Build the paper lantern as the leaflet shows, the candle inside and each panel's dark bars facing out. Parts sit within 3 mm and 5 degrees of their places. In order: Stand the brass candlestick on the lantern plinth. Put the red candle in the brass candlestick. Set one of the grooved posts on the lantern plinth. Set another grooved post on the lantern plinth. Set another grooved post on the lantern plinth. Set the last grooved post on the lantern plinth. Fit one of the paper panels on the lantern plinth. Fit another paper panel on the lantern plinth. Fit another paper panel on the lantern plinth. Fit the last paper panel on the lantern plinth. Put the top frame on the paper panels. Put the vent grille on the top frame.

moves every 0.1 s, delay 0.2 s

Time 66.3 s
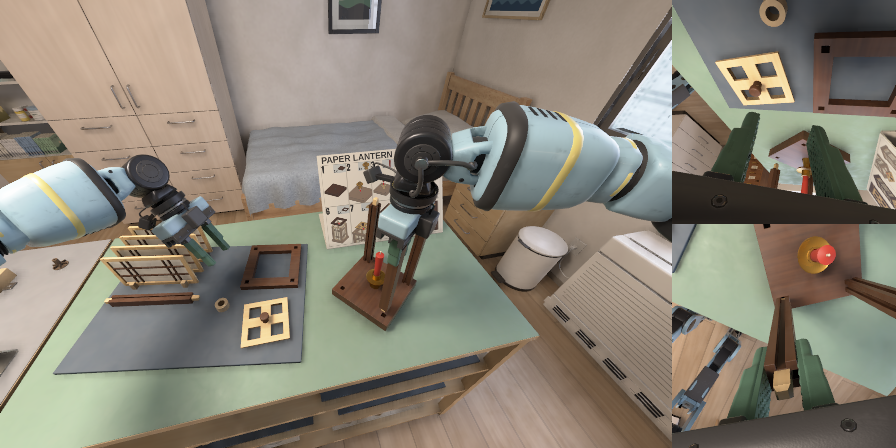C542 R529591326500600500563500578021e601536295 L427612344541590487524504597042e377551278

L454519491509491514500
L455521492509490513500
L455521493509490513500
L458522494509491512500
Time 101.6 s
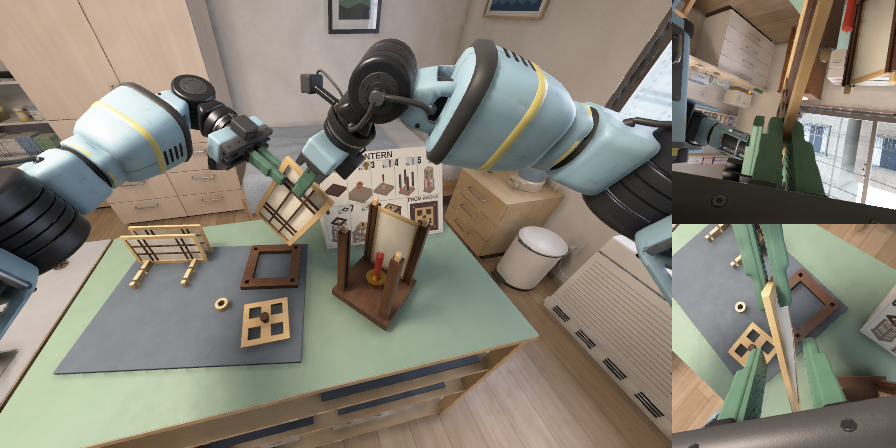C542 R486561343448581527548501588032e584534301 L477560349576550458549500587005e412545299

hold
hold
hold
hold
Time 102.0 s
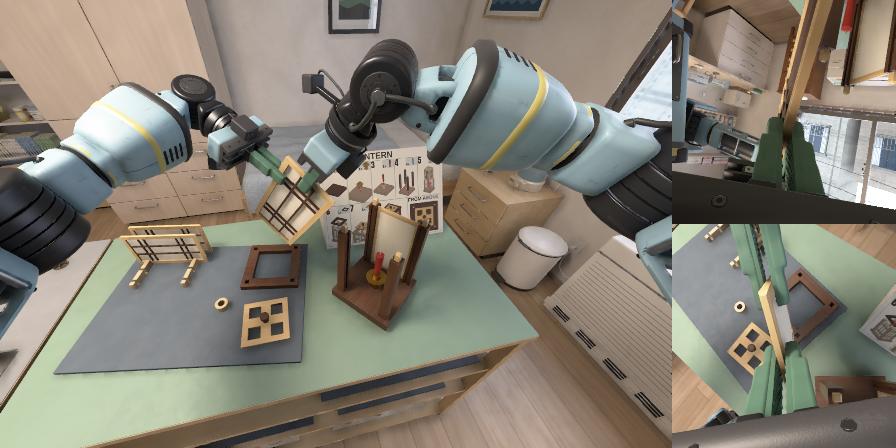C542 R486561343448581527548501588005e584534301 L477560349576550458548500588005e412545299

hold
hold
L500500500500500500515
hold
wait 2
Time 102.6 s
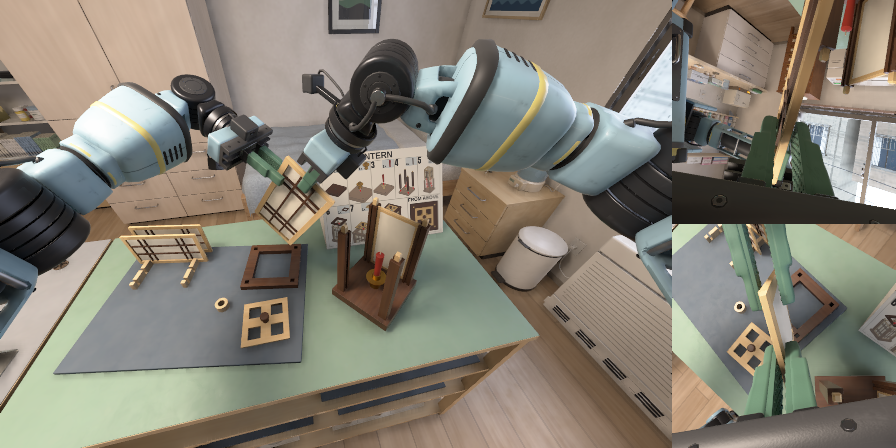C542 R486561343448581527548501588005e584534301 L477560349576550458548500588020e412545299

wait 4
L498499500
L495497502
R501497500499500499500 L487496504502500502500
R504490499498501497500 L477496504505501504500
R508480498495502494500 L466499501509501508524e481486492
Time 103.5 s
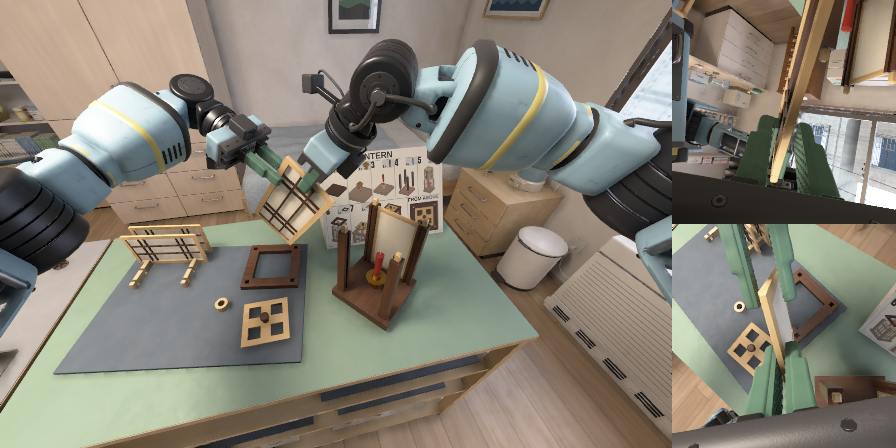C542 R486561343448581527548501588005e584534301 L475560349576550458548500588020e412544299

R513470497493503490500 L457505497514500513500e466484485
R517463496491504487500 L453512491518501516500e455486478
R522461495490505485500 L453519486520502519500
R528466493490505484500 L454524482521502521500
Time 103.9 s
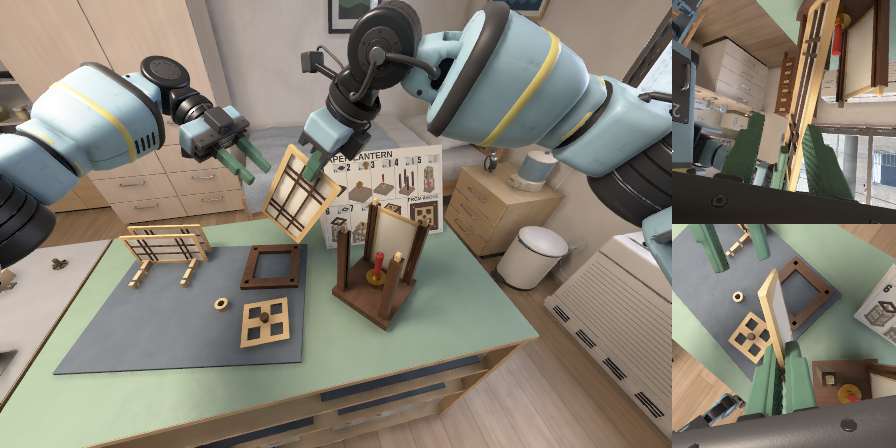C542 R490551342459588522551503586005e579524300 L460560349567567467549493587044e399538293

R533470492490505484500 L455523481522502521500
R535477492491505485500 L455524481521502522500e459495463
R535485492491505485500e496477490 L455525481520502522500e464496463
R532493494493504487500e500477489 L457522481519503521500e468499463
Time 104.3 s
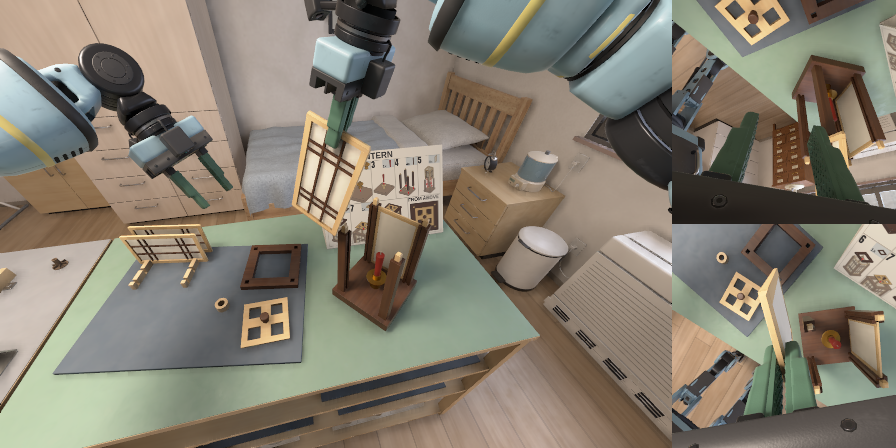C542 R503537339481598510558503582005e574513297 L440570342542590490556483581044e379536279

R526501495495503490500e504484491 L459521482517503521500e473503466
R519504496497502493500e506490493 L465516485515502518500e479503470
R512507498e505495497 L472514488512502515500
R505505499499500499500e504496497 L480509492508502511500
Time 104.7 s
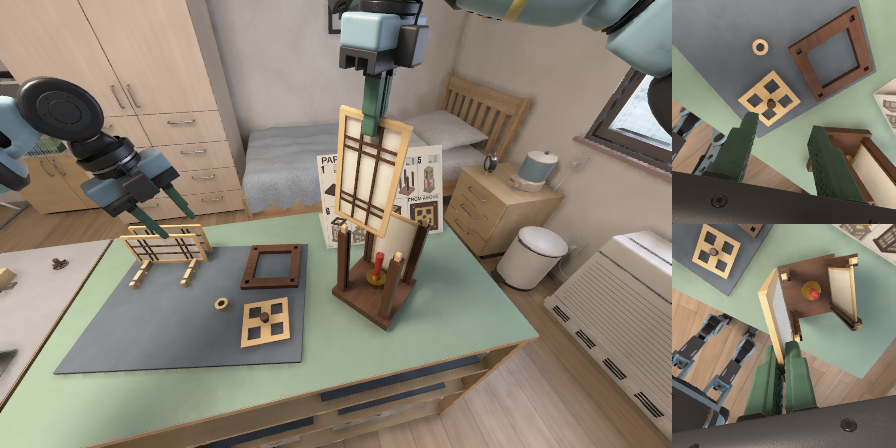C542 R515535337498600501562500578005e575505293 L422580334513598515565480573044e367536264

L486507494505501507500
L492502497
L497503498500500501500
L500500500500500501500
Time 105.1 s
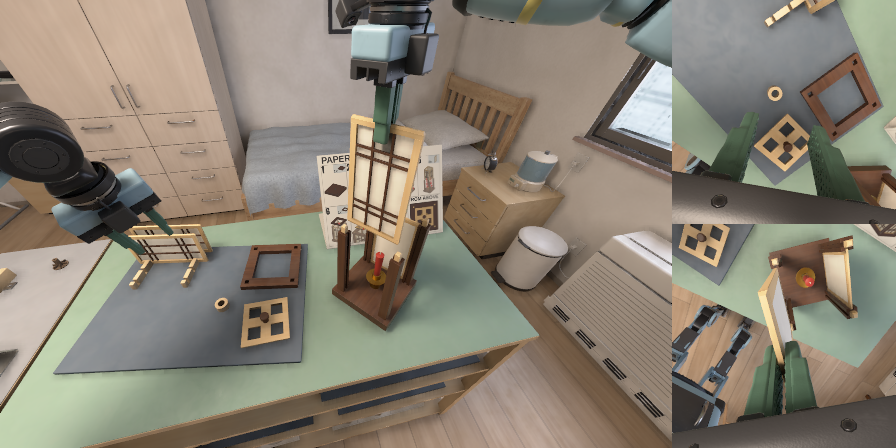C542 R517537336500600500562500578005e576505292 L414583331500597526569481569044e364538258

hold
R500500500
R500501500
R500503500
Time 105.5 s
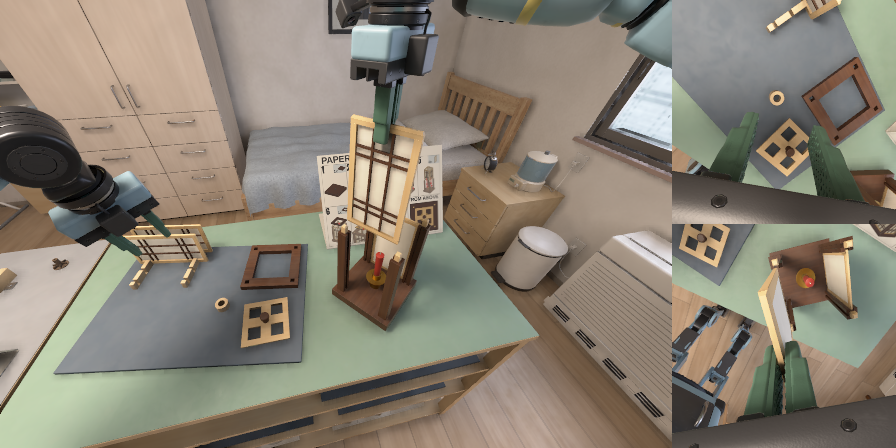C542 R517537336500600500562500578005e576505292 L414584330499597526570482569044e364538258

R500506501
R500509501500501500500
R500511501
R500513501
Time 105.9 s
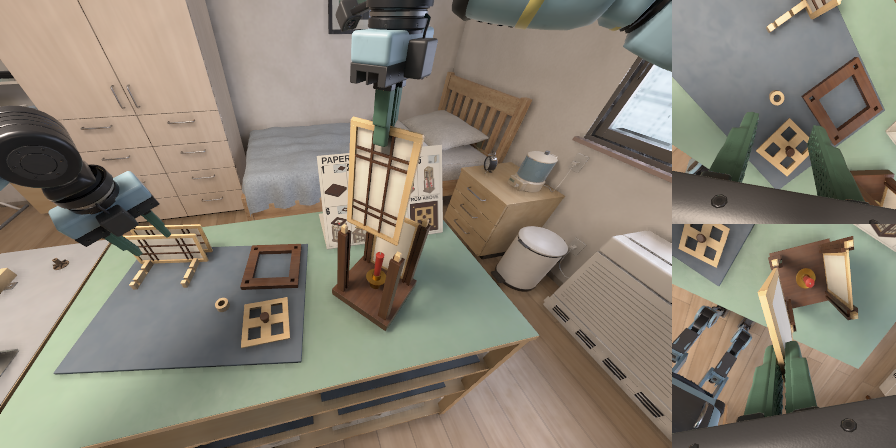C542 R517539337500600500562500578005e577506293 L414584330499597526570482569044e364538258

R500513500
R500513500
R500511500
R500510500
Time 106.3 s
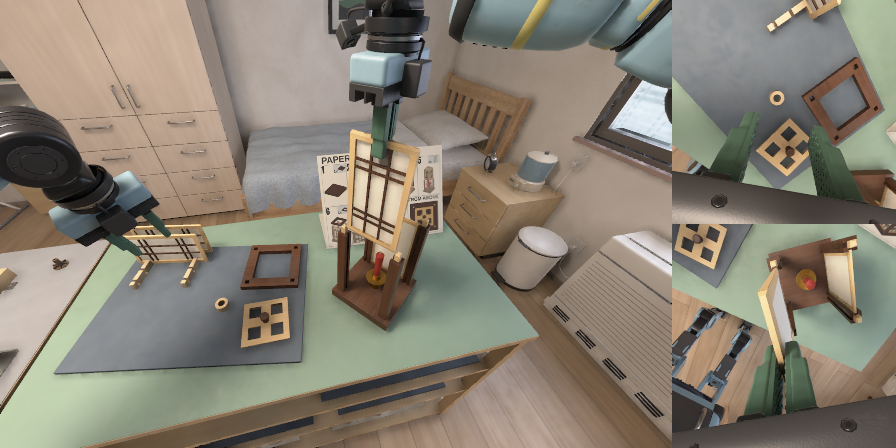C542 R517544337500600500563500578005e578508294 L414584330499597526570482570044e364538258

R500508500
R500505500
R500503500
hold
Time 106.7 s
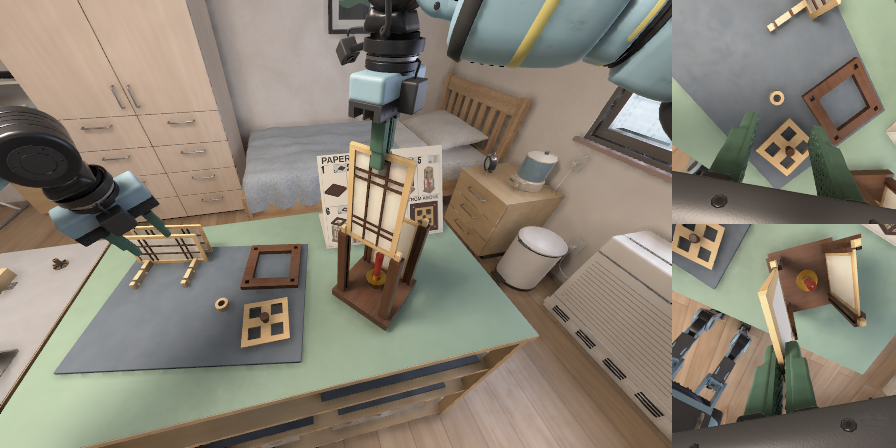C542 R517548337500600500563500578005e579510295 L414584330499597526570482569044e364538258

R500500500
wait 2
R500502500
R500506500
R500512500
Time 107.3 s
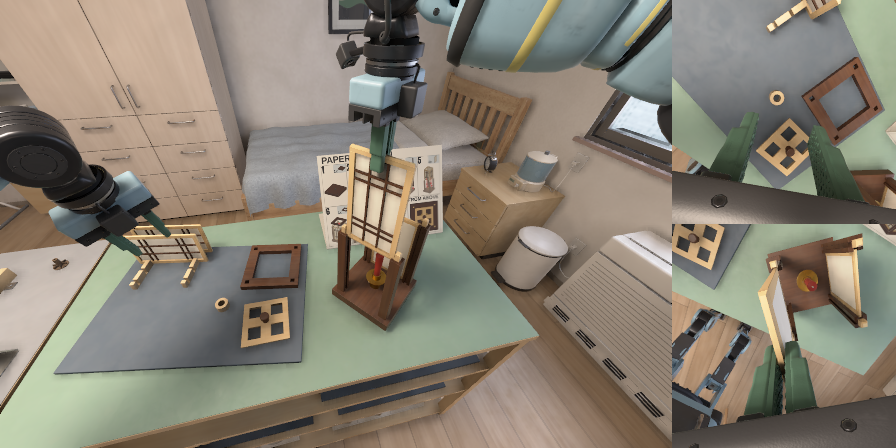C542 R517548337500600500563500578005e579510295 L414584330499597526570482570044e364538258

R500518500
R500525500
R500530500
R500533500
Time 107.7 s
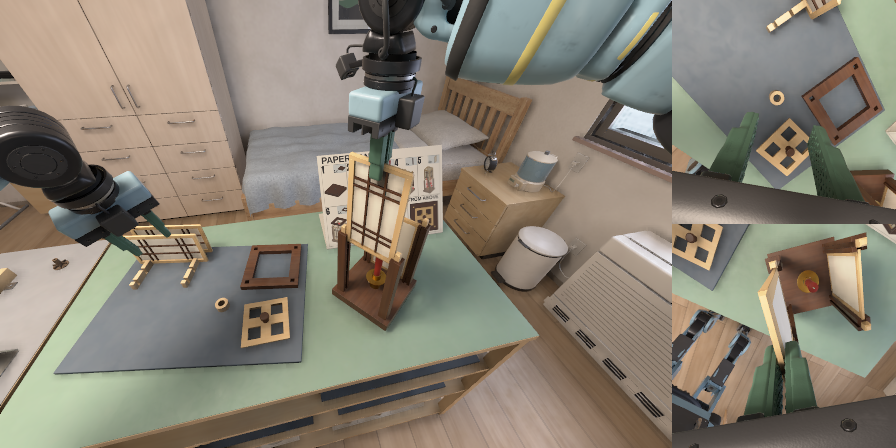C542 R517554337500600500563500578005e581513296 L414584330499597526570482569044e364538258

R500535500
R500536500
R500536500e504514504
R500536500e503514504
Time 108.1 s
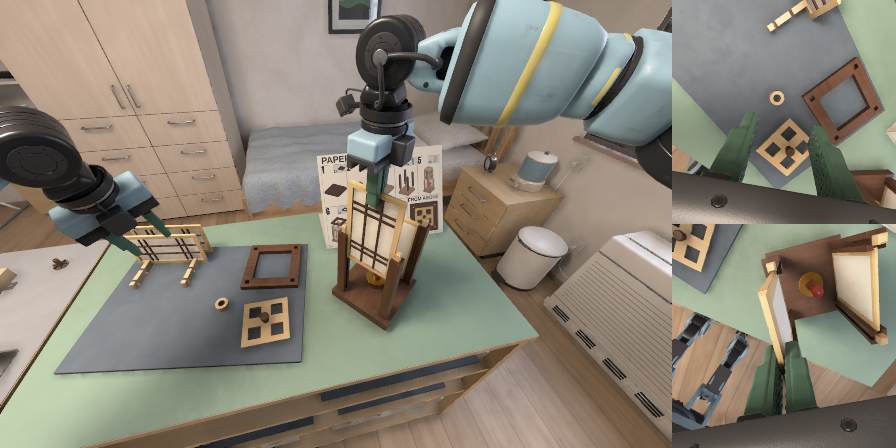C542 R517569337500600500563500578005e583520298 L414584330499597526570482569044e364538258

R500536500e502515504
R500535500e502516504
R500533500e501515504
R500530500e500515504
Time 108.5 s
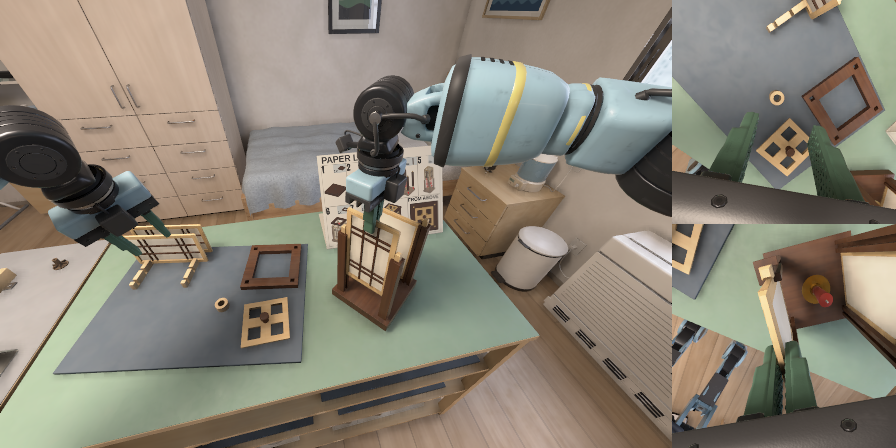C542 R517584337500600500563500578005e584526300 L414584330499597526570482569044e364538258

R500523500500499500500e501511502
R500517500e500507501 L500500500
R500512500
R500507500
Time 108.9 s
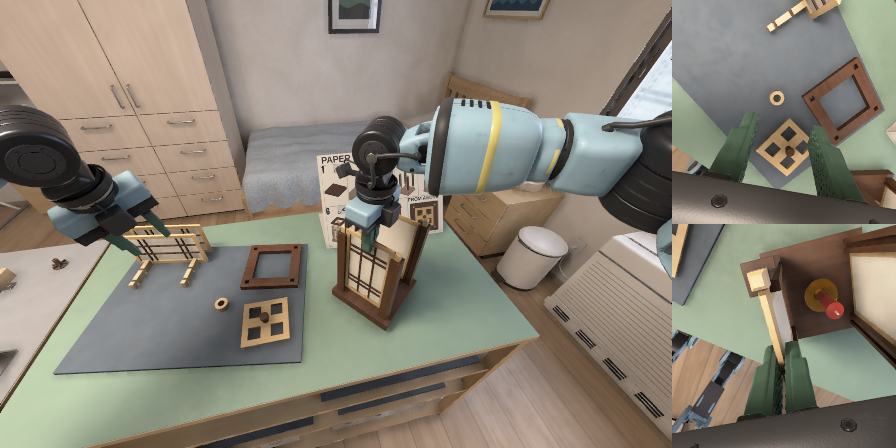C542 R517596336500600499563500578005e584531301 L414583330499597526570482569044e364538258

R500505500
hold
hold
hold
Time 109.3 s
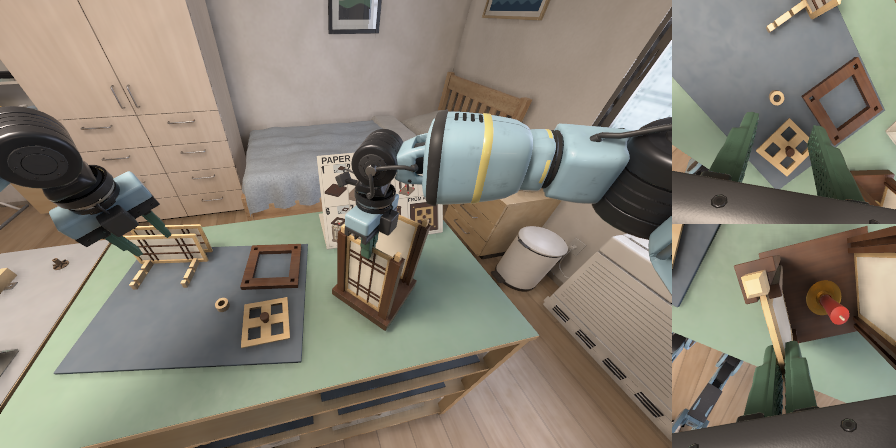C542 R517599337500600500562500578005e584532301 L414584330499597526570482570044e364538259

R501502500500500500515
hold
hold
hold
R500497500
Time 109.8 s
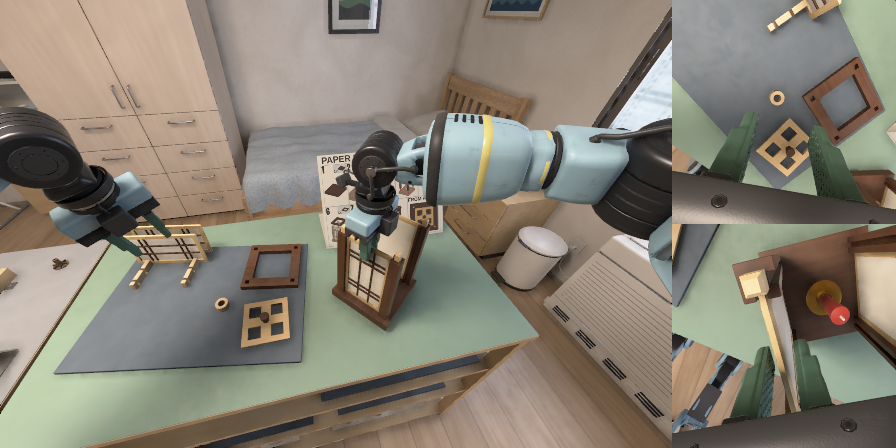C542 R517599337500600499562501578020e584532301 L414584330499597526570482570044e364538258

R500492500
R503483500
R507472500501501500500
R514463500503501500524
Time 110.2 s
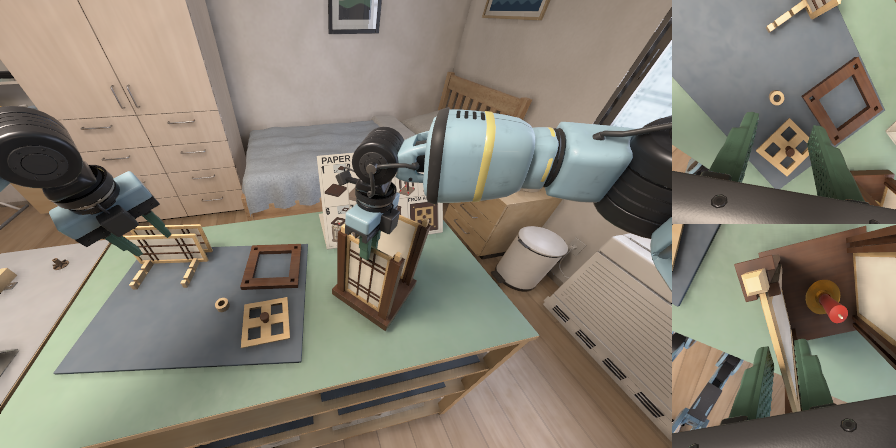C542 R517596337500600500562500578020e585531301 L414584330499597526570482569044e364538258

R524460499504502500500
R535465498505502500500
R544475498506502500500
R550486498506502500500
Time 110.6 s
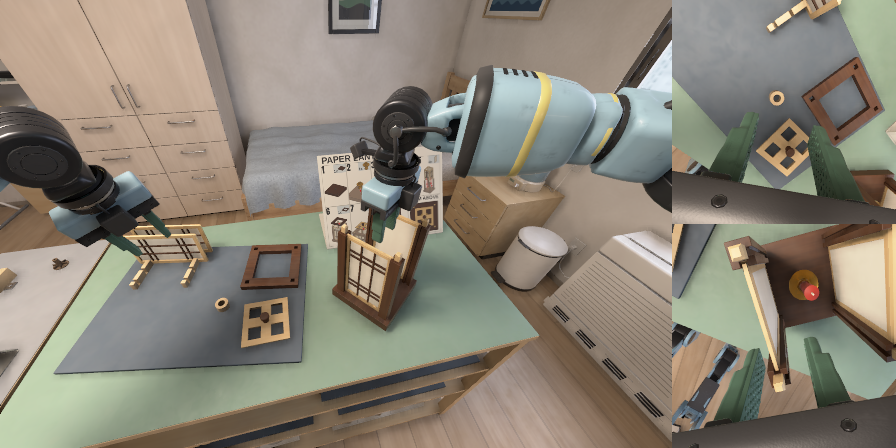C542 R527580336500600506564496576044e595523295 L414584330500597526570482569044e364538258

R553497497505502501500e545501473
R555504497505502500500e545505470
R555509497506502500500e543509468
R553511497506502500500
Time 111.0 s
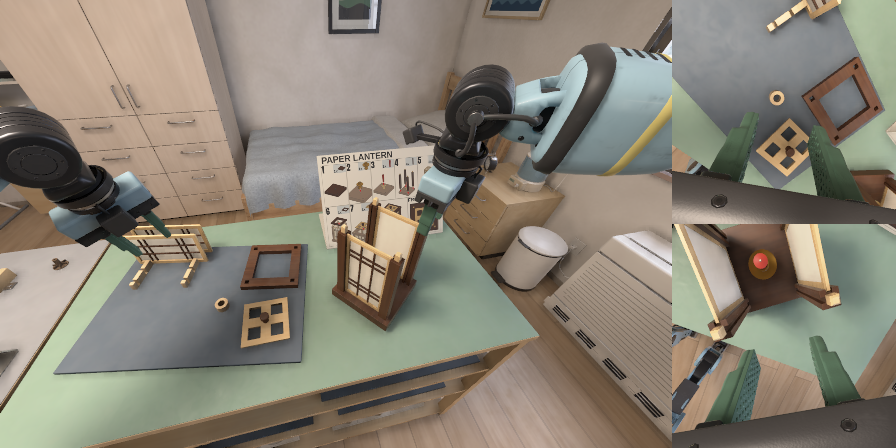C542 R552578335499599516567489573044e614523284 L414584330499597526570482569044e364538258

R550512497505502500500
R545510497505502500500
R537509498504501500500
R526506498502501500500
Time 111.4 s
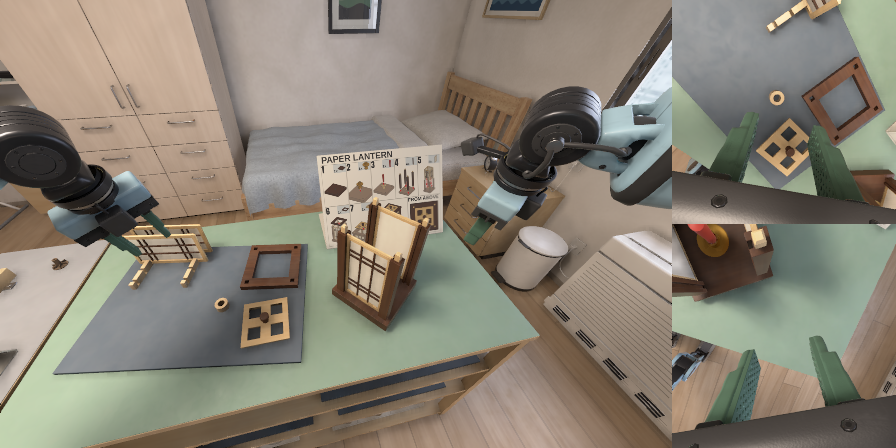C542 R571582334499597523569484571044e629529270 L414583330499597526570482569044e363538258

R517504499501501500500
R508502500501500500500
R503501500
hold
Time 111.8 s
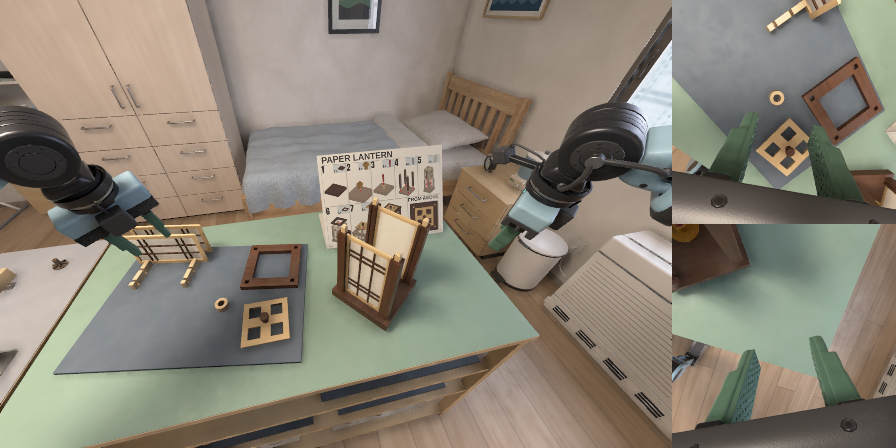C542 R579584333499597526569482570044e633533264 L414584330499597526570482570044e364538258

hold
hold
B500500497
B501499487
B502497472
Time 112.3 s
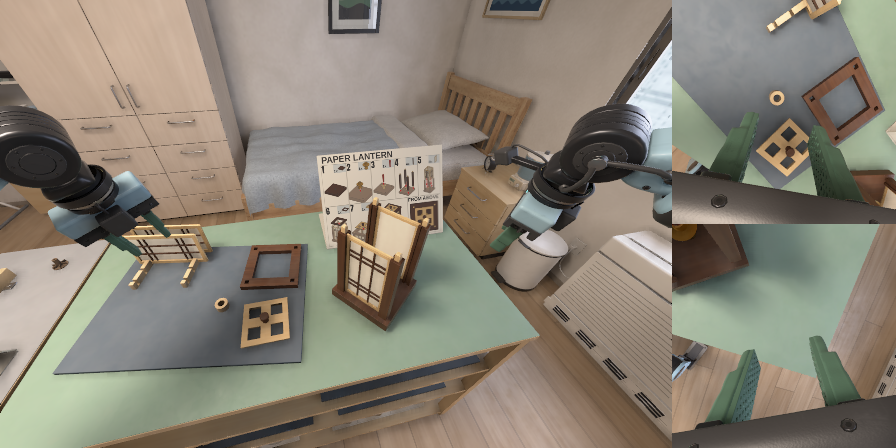C542 R579584333499597526569482570044e634533264 L414584330499597526570482569044e364538258

B502495457
B503493445
R501500500 B504492436
B504491430
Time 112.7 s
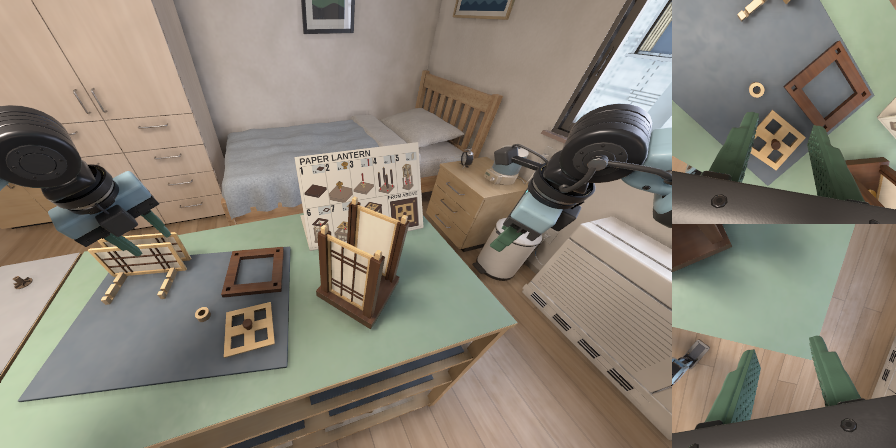C542 R579584333499597526569482570044e634533264 L414584330500597526570482569044e364538258

B504491427
B504491427
B504492430
B503492436
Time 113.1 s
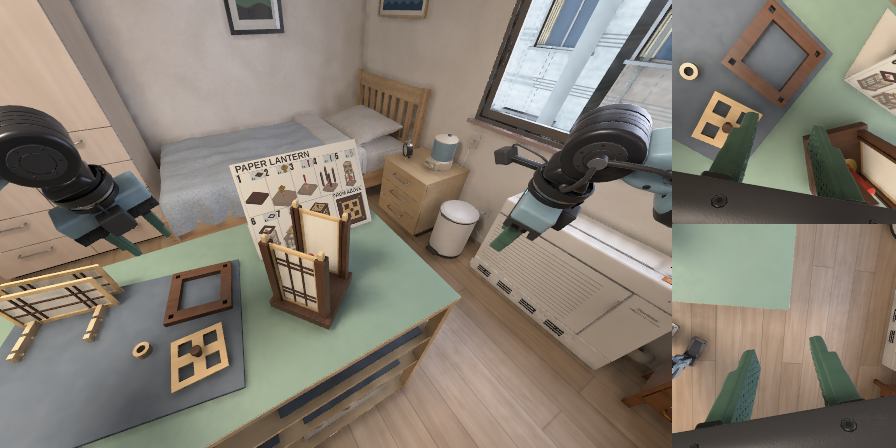C542 R579584333499597526569482570044e634533264 L414584330499597526570482570044e364538258

B503493447
B502495458
B502497472
B501499487
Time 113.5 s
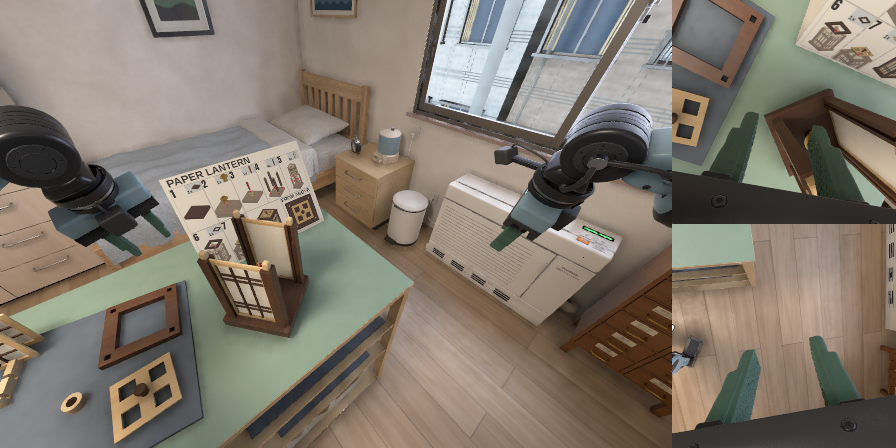C542 R579584333499597526569482570044e633533264 L414583330499597526570482570044e363538258

hold
L499500500
hold
hold
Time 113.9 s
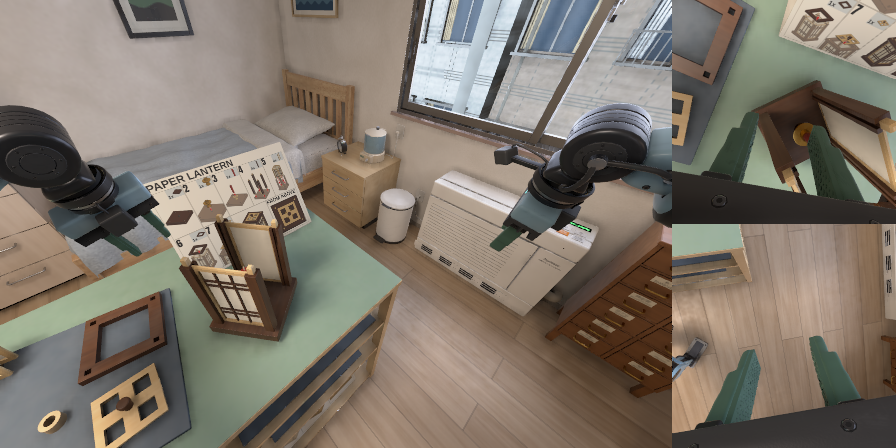C542 R579583333499597526569482570044e634533264 L414584330499597526570482570044e364538258

hold
hold
hold
L493504498498497502482
L484509497495492505500
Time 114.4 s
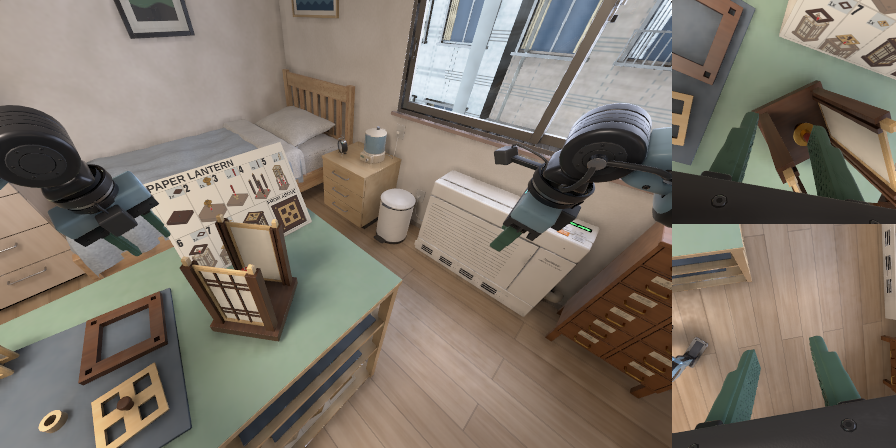C542 R579584333499597526569482570044e634533264 L414584330499597526570482570044e364538258

L472517494492486509500
L462522492489482513500
L455525490488479516500
L452526490489477518500
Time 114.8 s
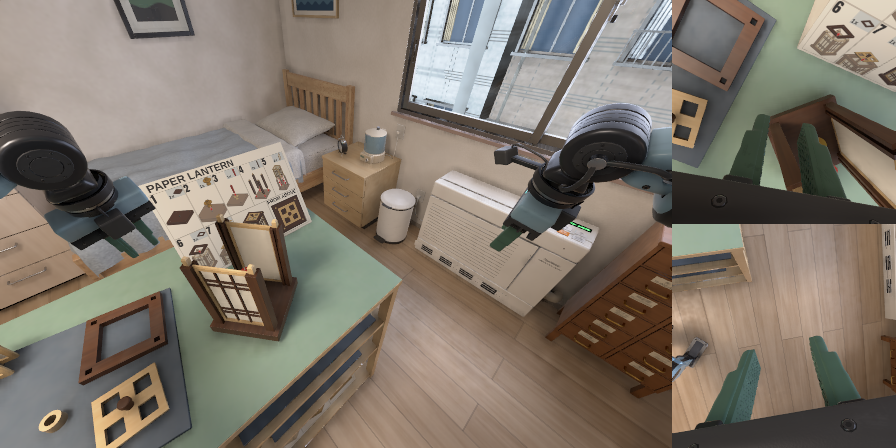C542 R579584333499597526569482570044e634533264 L405589328487598517560494580026e364539260

L451527489490477520500e506504511
L451526489491478522500e507503512
L451525490493478523500
L451525490494479524500
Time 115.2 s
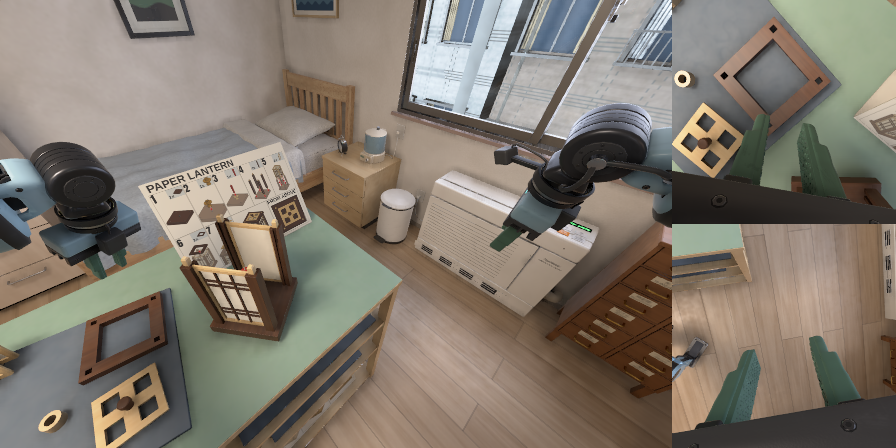C542 R579583333499597526569482570044e634533264 L384600324459591492528520594026e367541264

L452524490496481526500
L453524490497482527500
L453523490498484528500
L453523490499485528500
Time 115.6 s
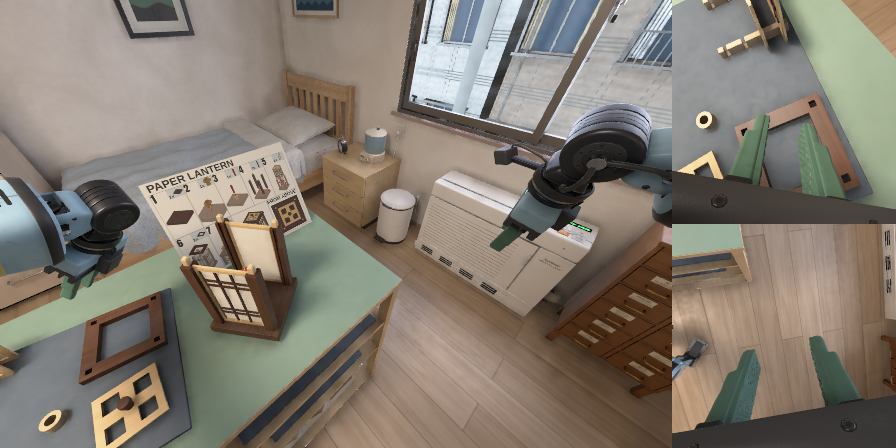C542 R579584333499597526569482570044e634533264 L363610319435570470489530595026e371547270

L453523490500487529500e518525518
L454523489501489530500e521529518
L456520488501492529500
L459517487501494526500
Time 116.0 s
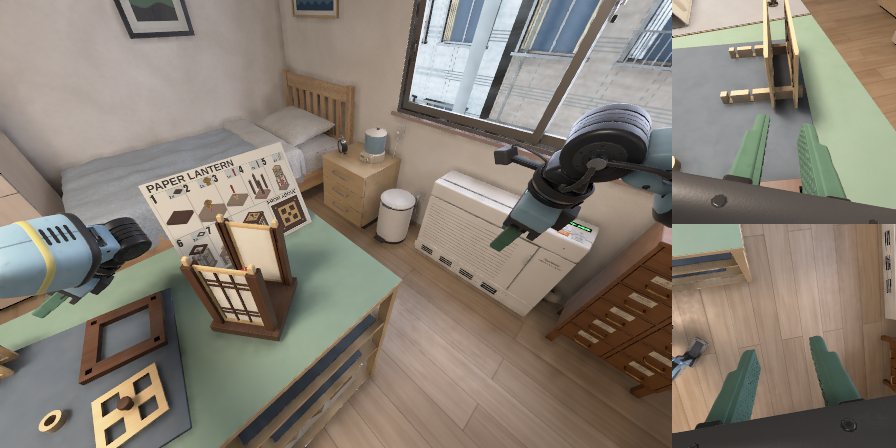C542 R579584333499597526569482570044e634533264 L343619315420539454458520589026e378558278

L466512488501496519500
L473509489501498512500
L482505492501500506500
L489503495500500503500
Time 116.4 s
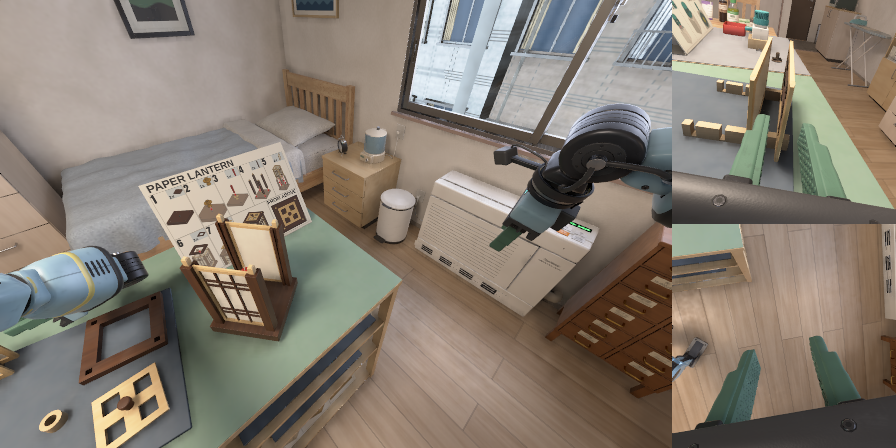C542 R579584333499597526569482570044e634533264 L327625310416512447447503585026e385571280

L495501498
hold
L500500500
hold
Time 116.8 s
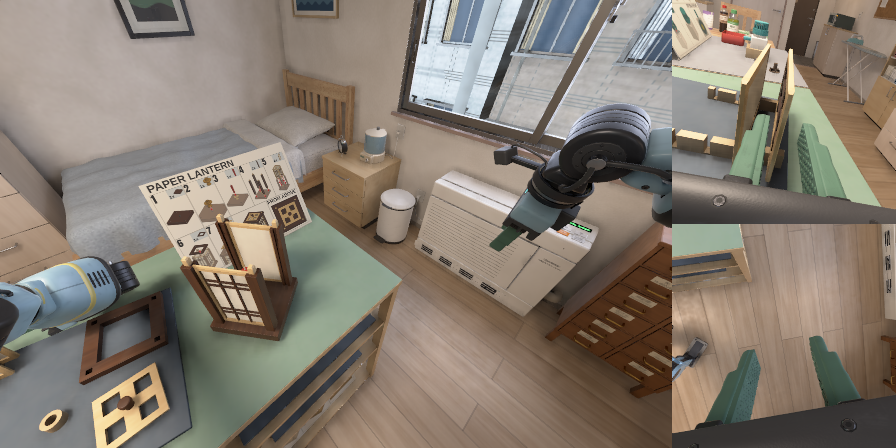C542 R579584333499597526569482570044e634533264 L323626308416508447447500584026e385573280

L499500500
L498500499500501500500
L496500497
L492500495500501501500
L489500493500501501500
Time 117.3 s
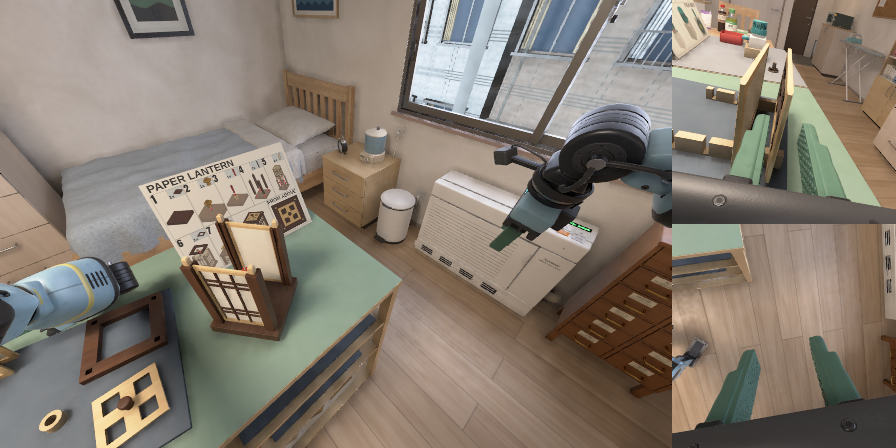C542 R579584333499597526569482570044e634533264 L322626308415508448447500585026e384573279

L489501493500501501500
L489501494
L492501495
L495500496
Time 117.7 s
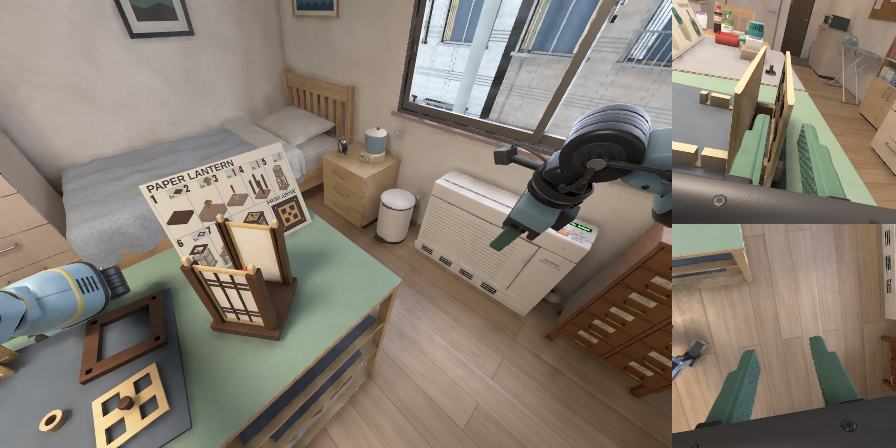C542 R579584333499597526569482570044e634533264 L317626305415507449448500586026e382573277

hold
hold
L500500501500500500474
hold
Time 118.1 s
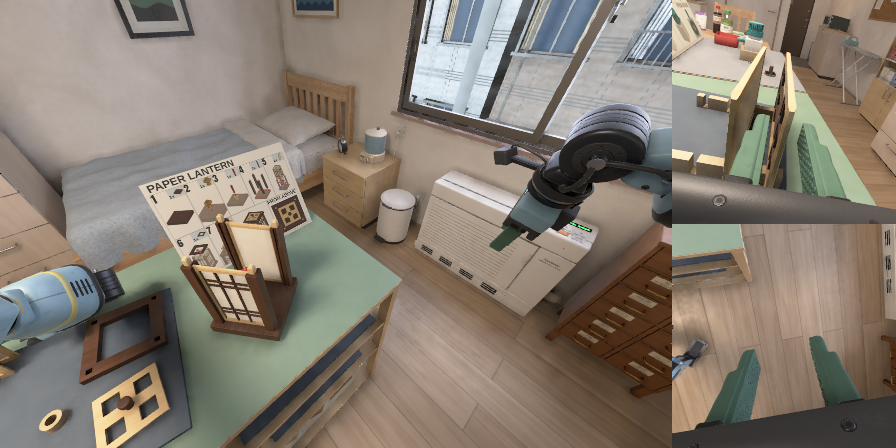C542 R579584333499597526569482570044e634533264 L316626304415507449448500586026e381573277

hold
hold
hold
L500496500
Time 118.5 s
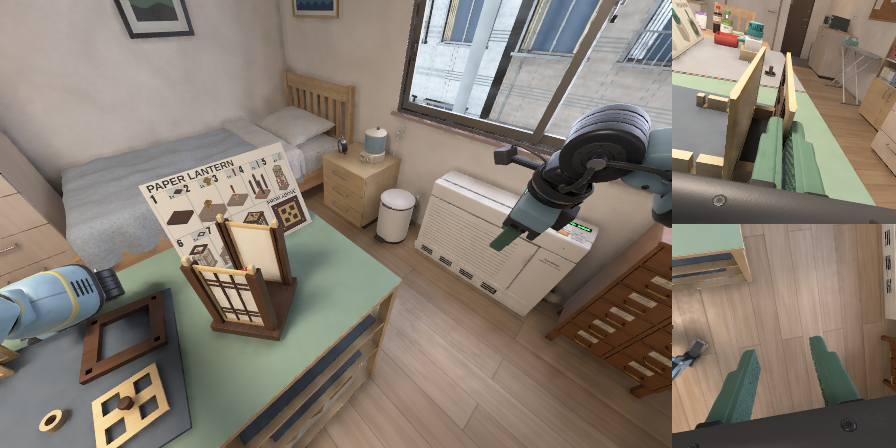C542 R579584333499597526569482570044e634533264 L316626304415507448448500586005e381573277

L500490500
L500481500
L500473501e487476496
L500474501e489477496
L499481500
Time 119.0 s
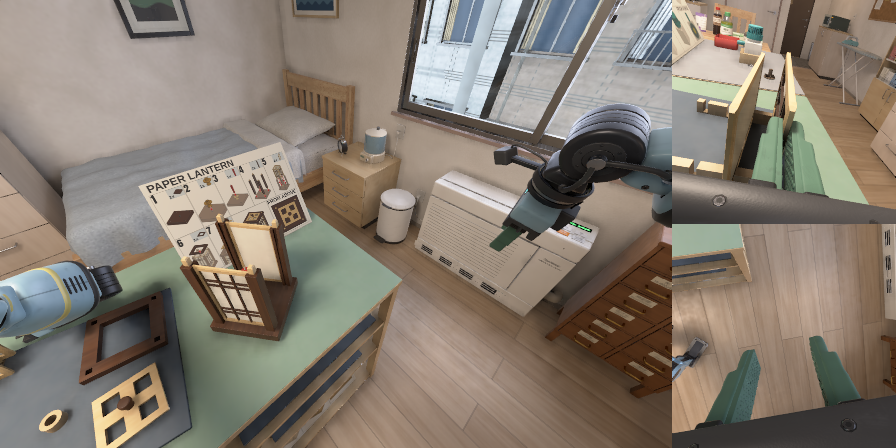C542 R579584333499597526569482570044e634533264 L316620304415507448448500586005e377566275

L499489500
hold
hold
hold
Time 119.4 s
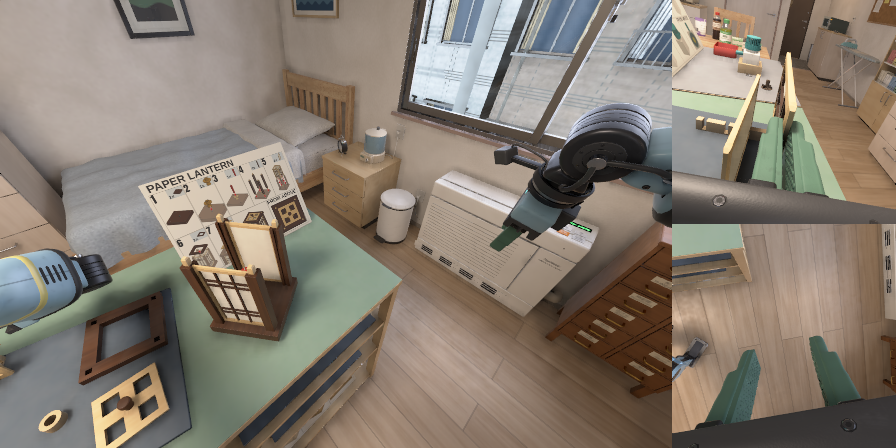C542 R579583333499597526569482570044e634533264 L316613304415507448448500585005e375561274

L501491500
L502481501499501499500
L504467502497501496500
L508457504495501491500
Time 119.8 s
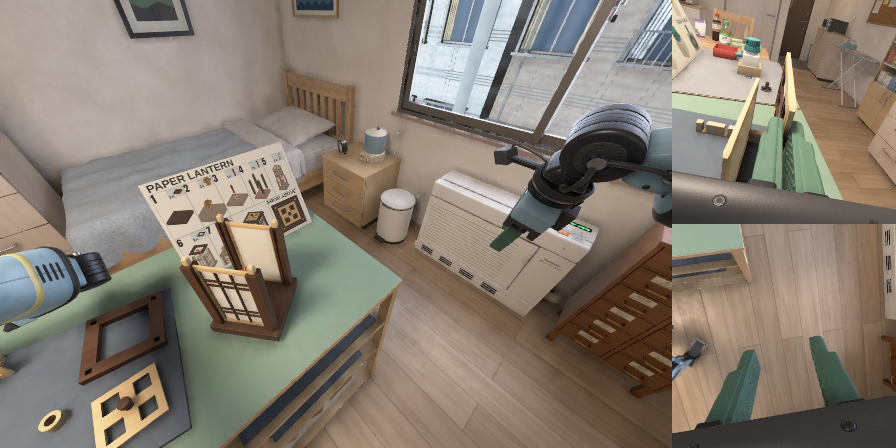C542 R579583333499597526569482570044e634533264 L316610304414508449449501586005e373558272

L514451508493502485500
L520452510490503480500e493461490
L527455512488504478500e501457497
L532457514488506476500e506456501
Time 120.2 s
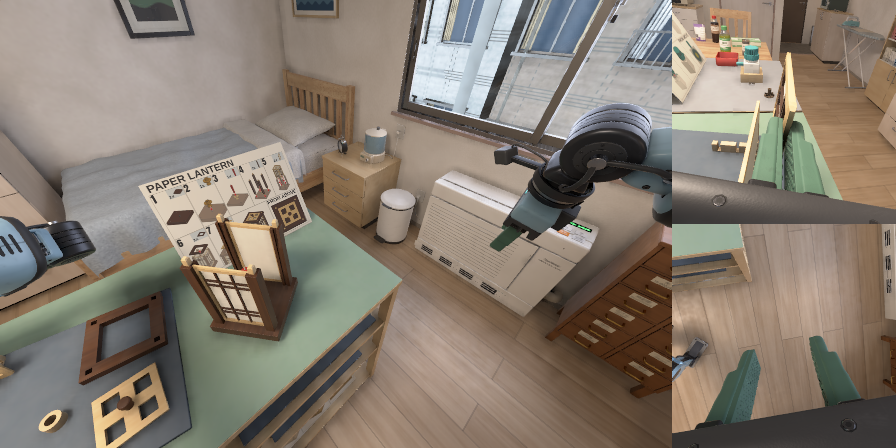C542 R579584333499597526569482570044e634533264 L322591307416520450453520586005e368544267

L535460516488507475500e511457504
L538462516488508475500e514460505
L541465517488510475500e515465505
L543466518489512474500e517469506
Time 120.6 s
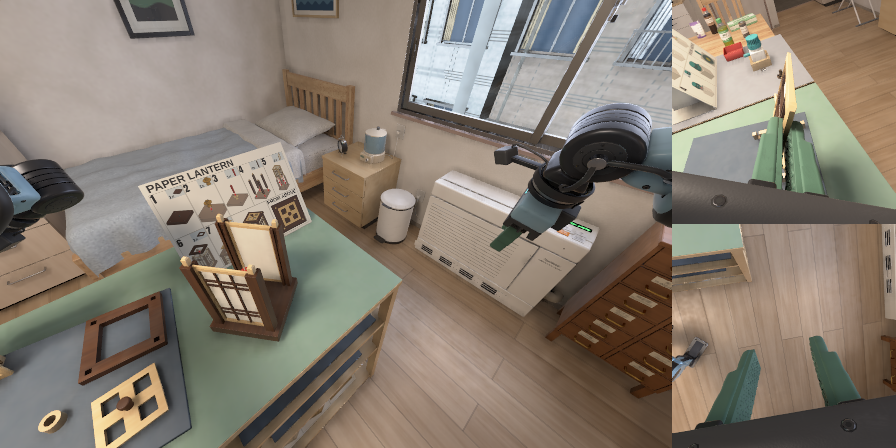C542 R579583333499597526569482570044e634533264 L339572314423544453479552583005e372525267

L545471518489513474500e518472506
L547474518490514474500e519476508
L549476519491515474500e519480508
L551478519492517475500e519483509
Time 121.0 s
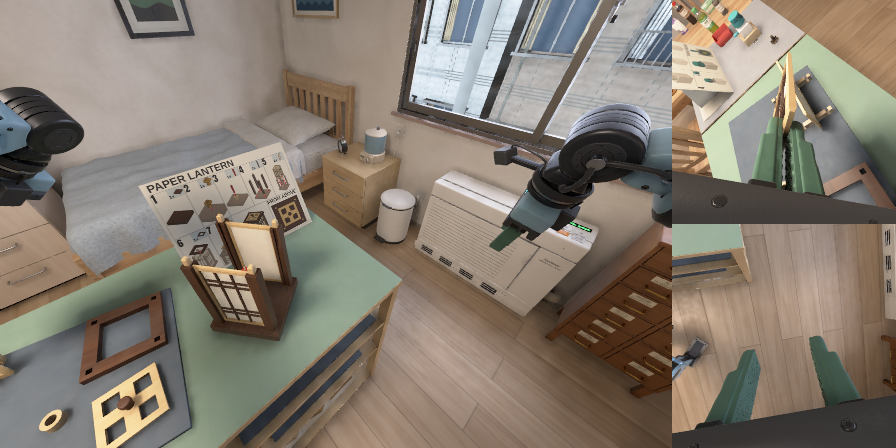C542 R579584333499597526569482570044e634533264 L356561321434562457512565575005e380513270

L551479519493519475500e519485510
L552480519494520475500e519487509
L552481519495520476500e519490510
L552479519496521477500e520491510
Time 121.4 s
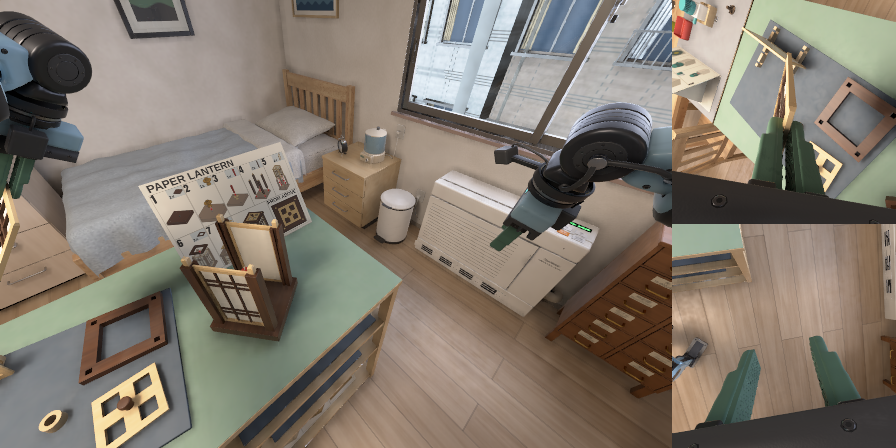C542 R579584333499597526569482570044e634533264 L378552329450580465555560559005e388507273

L552480518497523477500e519493510
L553480518499523477500e518496510
L553479518500524478500e519497510
L553480517501524479500e521497511
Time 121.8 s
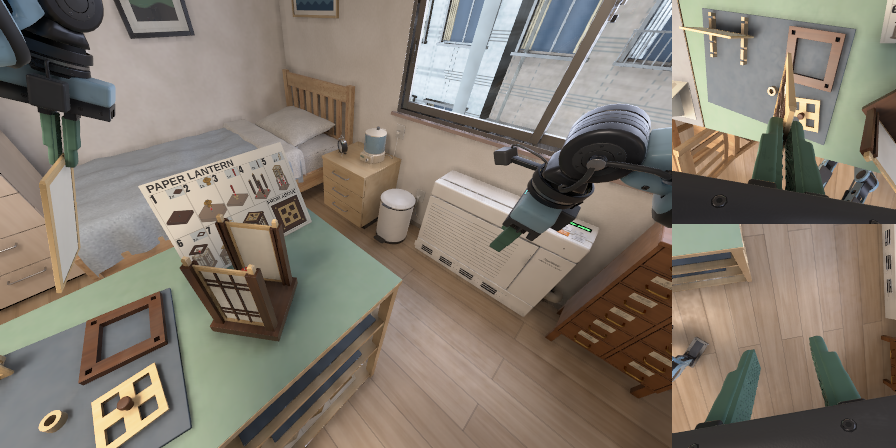C542 R579584333499597526569482570044e634533264 L401543337470592475587537533005e396504278

L552482517503524480500e519499510
L549485516504523482500e518500509
L541492513504519485500e514501508
L532501510503514489500
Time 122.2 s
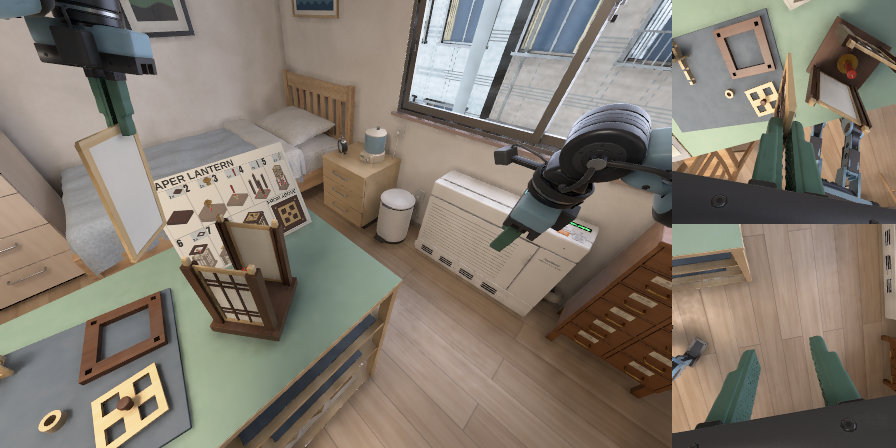C542 R579583333499597526569482570044e634533264 L423534344491599486600509499005e405503282

L519504506502508494500
L509506503501503498500
L503505501
hold
